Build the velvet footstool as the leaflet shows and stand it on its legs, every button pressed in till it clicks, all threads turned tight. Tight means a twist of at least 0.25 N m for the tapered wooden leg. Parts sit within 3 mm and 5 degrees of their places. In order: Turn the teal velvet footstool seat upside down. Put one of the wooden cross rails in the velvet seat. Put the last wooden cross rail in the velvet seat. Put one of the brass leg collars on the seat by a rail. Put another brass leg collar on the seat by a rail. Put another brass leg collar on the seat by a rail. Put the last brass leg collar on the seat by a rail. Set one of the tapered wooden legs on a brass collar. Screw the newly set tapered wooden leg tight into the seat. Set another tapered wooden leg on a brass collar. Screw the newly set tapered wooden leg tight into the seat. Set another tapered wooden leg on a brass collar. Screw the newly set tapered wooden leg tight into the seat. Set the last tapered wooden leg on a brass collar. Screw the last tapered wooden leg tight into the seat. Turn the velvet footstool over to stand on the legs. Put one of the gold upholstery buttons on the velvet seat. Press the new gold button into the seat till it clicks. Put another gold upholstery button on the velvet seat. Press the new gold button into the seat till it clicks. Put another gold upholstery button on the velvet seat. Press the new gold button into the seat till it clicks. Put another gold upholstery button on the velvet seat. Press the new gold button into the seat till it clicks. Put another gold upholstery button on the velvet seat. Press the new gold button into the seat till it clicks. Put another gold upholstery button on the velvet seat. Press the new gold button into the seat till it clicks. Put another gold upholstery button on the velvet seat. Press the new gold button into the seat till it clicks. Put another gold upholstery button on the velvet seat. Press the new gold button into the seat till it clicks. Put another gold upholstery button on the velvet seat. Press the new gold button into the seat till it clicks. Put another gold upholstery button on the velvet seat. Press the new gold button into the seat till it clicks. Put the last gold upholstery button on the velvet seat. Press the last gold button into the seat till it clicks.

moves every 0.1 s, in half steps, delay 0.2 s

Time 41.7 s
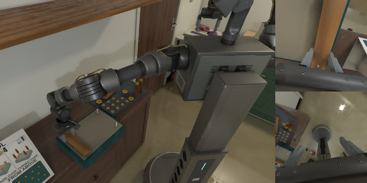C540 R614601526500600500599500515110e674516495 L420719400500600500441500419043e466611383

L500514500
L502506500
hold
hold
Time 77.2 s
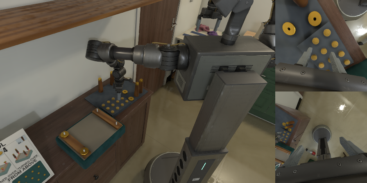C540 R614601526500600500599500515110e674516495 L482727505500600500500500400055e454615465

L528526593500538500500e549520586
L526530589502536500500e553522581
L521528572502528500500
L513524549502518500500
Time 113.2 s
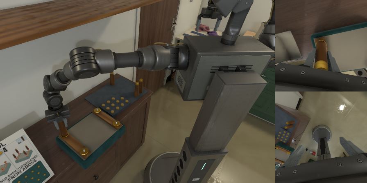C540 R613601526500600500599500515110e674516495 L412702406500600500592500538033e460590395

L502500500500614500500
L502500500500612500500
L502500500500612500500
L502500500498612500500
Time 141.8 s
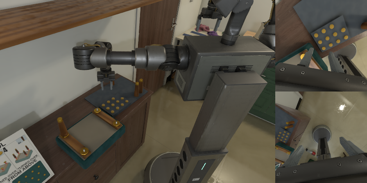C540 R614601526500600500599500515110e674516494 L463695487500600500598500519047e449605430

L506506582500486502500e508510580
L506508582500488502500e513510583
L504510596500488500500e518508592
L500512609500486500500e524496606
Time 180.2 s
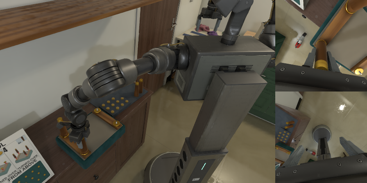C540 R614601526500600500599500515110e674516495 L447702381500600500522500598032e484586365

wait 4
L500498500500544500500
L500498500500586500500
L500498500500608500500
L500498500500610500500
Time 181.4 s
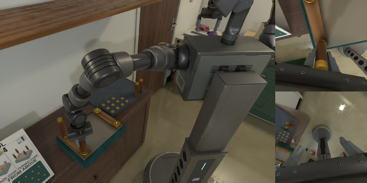C540 R614601526500600500599500515110e674516495 L447702381500600500592500539032e480580370

L500498502498610500500
L502498500498608500500
L502498500500610500500
L502498500500610498500
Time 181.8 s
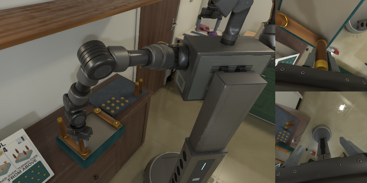C540 R613601526500600500599500515110e674516495 L447702381500600500593500463032e476576376

L502498500500610500500
L502498500500610500500e482492529
L502498502500610500500
L502498500500610500500
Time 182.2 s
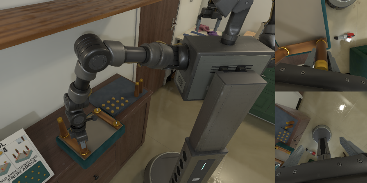C540 R613601526500600500599500515110e674516495 L446702381500600500540500408032e471574383

L502498500500610500500
L502498500498610500500
L502498500498610500500e482498531
L502498500498608500500
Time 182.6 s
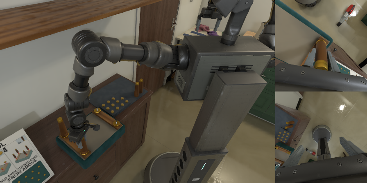C540 R613601526500600500599500515110e674516495 L446702381500600500465500406032e467573390

L502498500498610500500
L502498500498610500500
L502498500498610500500
L502498500500606500500e488502526
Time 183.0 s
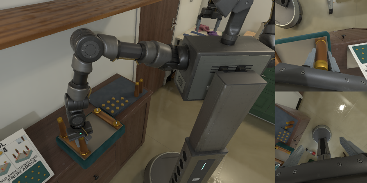C540 R613601526500600500599500515110e674516495 L446703381500600500410500457032e464573396

L502498500500572500500
hold
hold
hold
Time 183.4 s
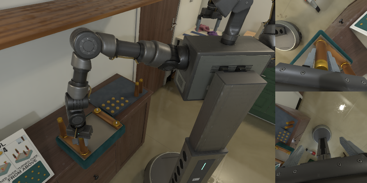C540 R613601526500600500599500515110e674516495 L447702381500600500401500513032e461574401

hold
L502500500500502500515
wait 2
L500500500
hold
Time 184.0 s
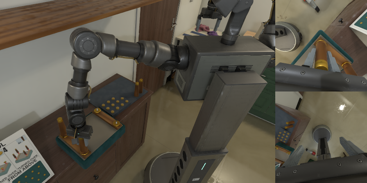C540 R613601526500600500599500515110e674516495 L447702381500600500401500514041e461574401

hold
L500488500
L500470500
L500442500
L502414500500496500500
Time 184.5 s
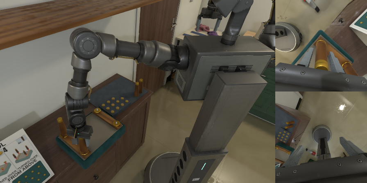C540 R613601526500600500599500515110e674516495 L447702381500600500401500515047e461573402

L502412500500482500500
L502434502502460500500
L500462500502436500500
L498486500500418500500
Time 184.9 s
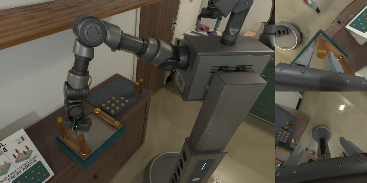C540 R614601526500600500599500515110e674516495 L447687381500600499400500510047e466560403

L498498498500410498500
L500502500500406500500
L500500500500406500500e518498469
L502498502500406500500
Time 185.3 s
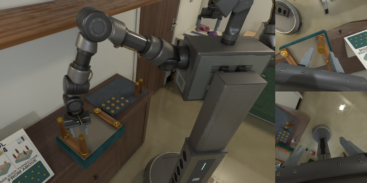C540 R614601526500600500599500515110e674516495 L447682381500600500409500458047e470556400

L500498500500406500500
L500500500500406500500
L497500509500406500500
L493500523500406500500
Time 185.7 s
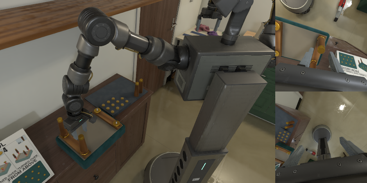C540 R614601526500600500599500515110e674516495 L447682381500600500454500411047e474556394

L489502550498410500500
L484502579498414500500
L483508604500422500500
L483514614500430500500
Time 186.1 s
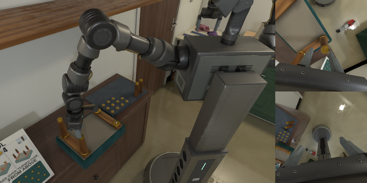C540 R613601526500600500599500515110e674516495 L445682385500600500518500402047e475556391

L489518615500436500500
L493518614500440500500
L501518613500444500500
L505518616500444500500
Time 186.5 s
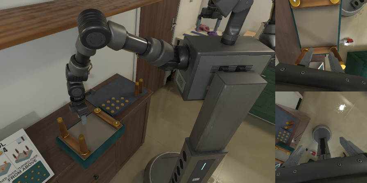C540 R614601526500600500599500515110e674516495 L442685408500600500564500423047e470559396

L511518616500448500500
L518518617500454500500
L523518614500464500500e465554536
L527518613502476500500
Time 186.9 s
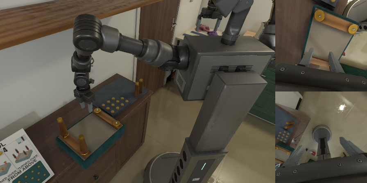C540 R614601526500600500599500515110e674516495 L443689431500600500588500453047e463566404

L533516610502488500500
L539516609500494500500
L544516607
L550516606
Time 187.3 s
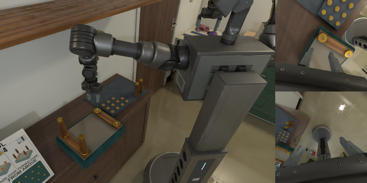C540 R613601526500600500599500515110e674516495 L448692454500600500596500471047e456578412

L556516605
L560516600
L560514592
L561512582
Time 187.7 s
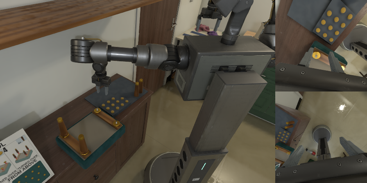C540 R614601526500600500599500515110e674516495 L458695476500600500596500472047e450596424

L560514574e506568582
L563514571e510540592
L565510571e512520595
L573512570e517512601
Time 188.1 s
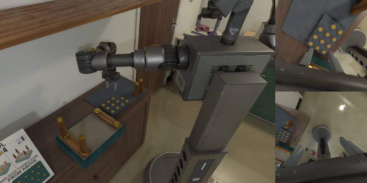C540 R613601526500600500599500515110e674516495 L470699493501600500596499472047e450616439

L582514573e524508608
L590514571e531504611
L595514567e539498613
L598514562e545490613
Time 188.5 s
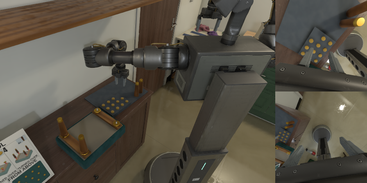C540 R613601526500600500599500515110e674516495 L485701508500600500596500472047e454619460

L599512556e551484608
L586512546e551480594
L566508533e543482570
L539506516e526488541
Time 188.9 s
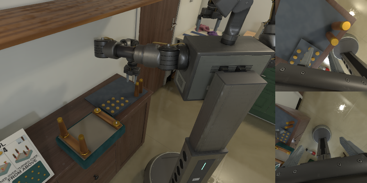C540 R614601526500600500599500515110e674516495 L505704521500600500596500472047e463617483

L517502506
hold
hold
hold
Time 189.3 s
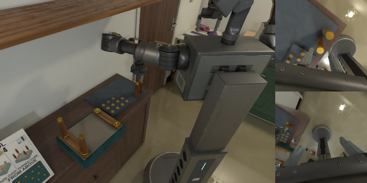C540 R614601526500600500599500515110e674516495 L514705526500600500596500472047e469615493

L500512500e503496504
L500526500e507498509
L498546500e507510507
L498560500e509528505
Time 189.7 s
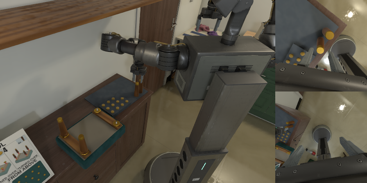C540 R614601526500600500599500515110e674516495 L514706526500600500596500472047e469614493

L496568499e510544500
L498566498e507550495
L498554500
L500536500
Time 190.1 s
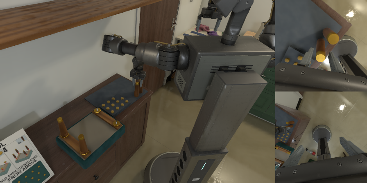C540 R614601526500600500599500515110e674516495 L514717526500600499596500472047e471619495

L500518500
hold
hold
L500498500500500500460
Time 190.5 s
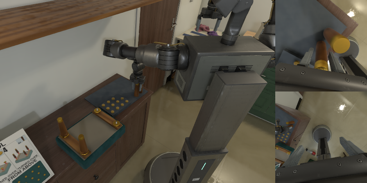C540 R614601526500600500599500515110e674516495 L513726526500600500596500472047e472625494

L500498500500500500460
L500500500500500500460
L500500500500500500460
L500500500500500500467
hold
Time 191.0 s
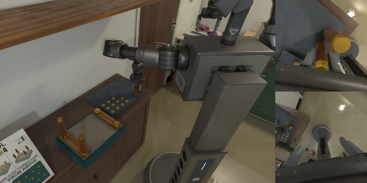C540 R614601526500600500599500515110e674516495 L513726526500600500596500472034e472625494

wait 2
L500480500
L500458500
L493434493500496500500
L483424480500488500500
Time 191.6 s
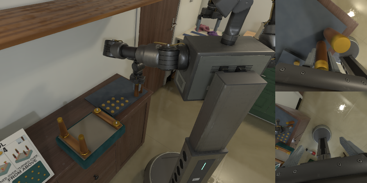C540 R614601526500600500599500515110e674516495 L513725525500600500596500472033e471625494

L463434457500476500500
L444452438500464500500
L430468424500456500500
L425476418500452500500
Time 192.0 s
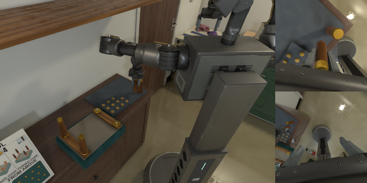C540 R614601526500600500599500515110e674516495 L510711522500600500598500480033e466617488

L425478416498452500500
L425476418498452500500e461472389
L425474418500452500500e468468381
L425476418500452500500
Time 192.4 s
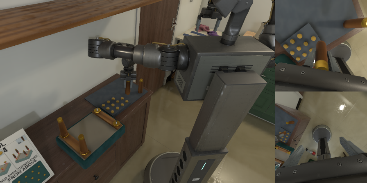C540 R613601526500600500599500515110e674516495 L495705505500600500599500512033e455613467

L425476416500452500500
L425476418500452500500
L425476416500450500500
L425476418498452500500
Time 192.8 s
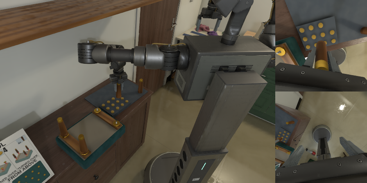C540 R614601526500600500599500515110e674516495 L479700489500600500589500545033e449607442

L425476418498452500500
L425478418498452500500
L430486422500454502500
L437498431500458502500
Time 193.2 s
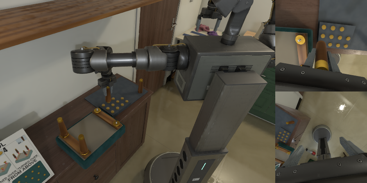C540 R613601526500600500599500515110e674516495 L464696472501600500569500573033e451604418

L454510448500470500500
L473516472500484500500
L488512490
L496504499498498502500
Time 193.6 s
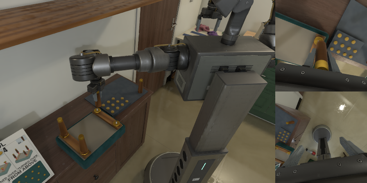C540 R613601526500600500599500515110e674516495 L451695458501600500545499589033e455601403

hold
L502498500500500500500
hold
hold
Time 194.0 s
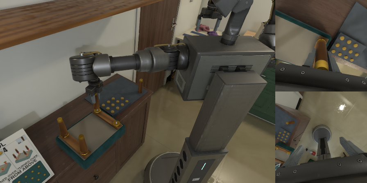C540 R613601526500600500599500515110e674516495 L449697456500600500542501591033e456601403

L502502500
hold
L502504500
L502506500
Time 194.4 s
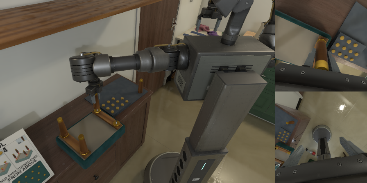C540 R613601526500600500599500515110e674516495 L449697456500600500542500591033e456601402

L502510500
L500510500
L500510500
L500510500
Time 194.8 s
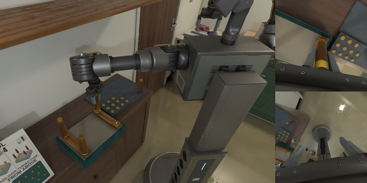C540 R614601526500600500599500515110e674516495 L450698456500600500542500591033e455601403

L500510500
L500510502
L502510500
L500510500
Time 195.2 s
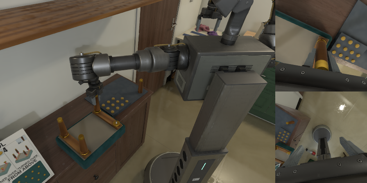C540 R614601526500600500599500515110e674516495 L450701456500600500543500590033e455601404

L500498500
hold
hold
hold
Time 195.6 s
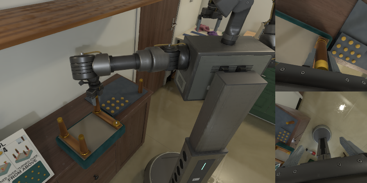C540 R614601526500600500599500515110e674516495 L450702456500600500543500590033e455601404

hold
hold
L500500500500546500500
L500500500500592500500
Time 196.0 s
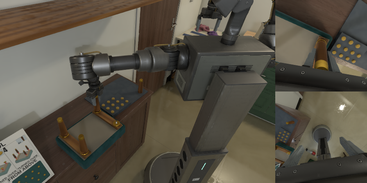C540 R614601526500600500599500515110e674516495 L450702456500600500543500590033e455601404

L500500502500616500500
L500500502500618500500e498500502
L500502502500618500500
L502502502500618500500
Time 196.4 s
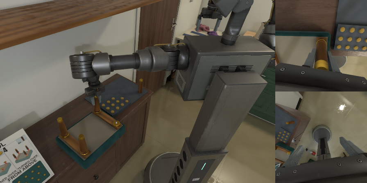C540 R614601526500600500599500515110e674516495 L450702456500600500581500558033e455600405

L502502502500618500500
L502502502500616500500e499500504
L502502502500618500500
L504502501500618500500
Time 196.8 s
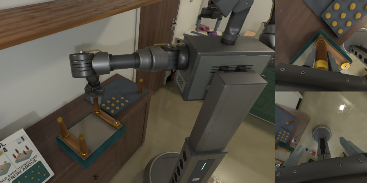C540 R613601526500600500599500515110e674516495 L449702456500600500598500480033e455599405

L504502501500620500500
L504502501500618498500e499500504
L504502501500618498500
L506502501500618498500
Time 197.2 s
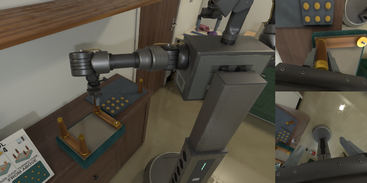C540 R613601526500600500599500515110e674515495 L449702456499600500552500414033e454598406

L506500499500618498500e500500500
L506500499500618498500
L506500499498618500500
L506500499498618500500
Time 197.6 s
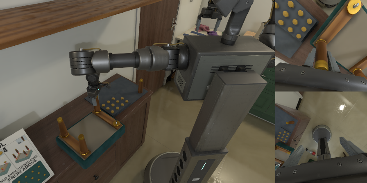C540 R613601526500600500599500515110e674516495 L449702456500600500472500404033e454598406

L504500497498618500500
L504500497498620500500e499500504
L504500497498618500500
L504500497498618500500
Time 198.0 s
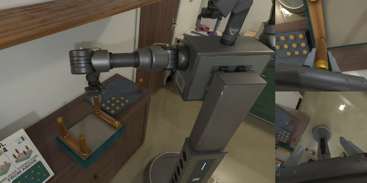C540 R613601526500600500599500515110e674516495 L449702457500600501410500456033e454597407

L502500498498616500500
L502500498498616500500e500502498
L502500498500618500500
L502500498500612500511
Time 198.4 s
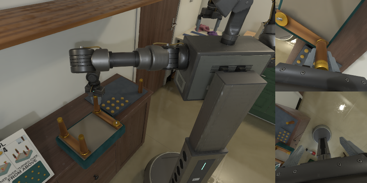C540 R613601526500600500599500515110e674516495 L450702457500600500407500536033e454596407

L500500498500572500500
L500500498
hold
L502500500500492500500
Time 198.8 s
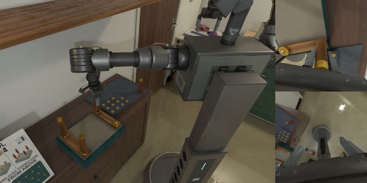C540 R614601526500600500599500515110e674516494 L450702456500600500453500589038e454596407

L500500500500456500500
L500500500500416500500
L500500500500392500500
L502500500500386500500e501508494
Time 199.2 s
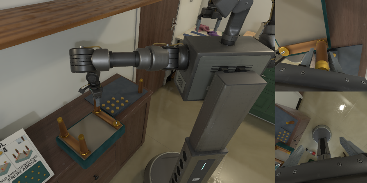C540 R614601526500600500599500515110e674516495 L450702456500600500445500584044e454596407

L502500500500388500500
L500498502500388500500
L500500500498388500500
L500500500500386500500
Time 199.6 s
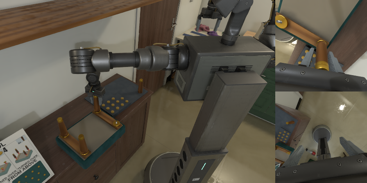C540 R614601526500600500599500515110e674516495 L450702456500600500402500521044e454597407

L500500500500388500500e501510494
L500498500500386500500
L500498500500388502500
L500500498498388500500
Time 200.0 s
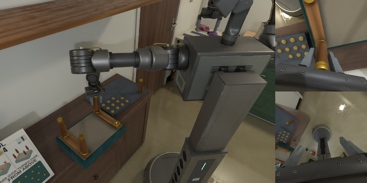C540 R614601526500600500599500515110e674516495 L450702456500600500416500445044e454597406

L500500500500388500500
L500500502500386500500
L502500500500386500500e501508494
L502500500500386500500
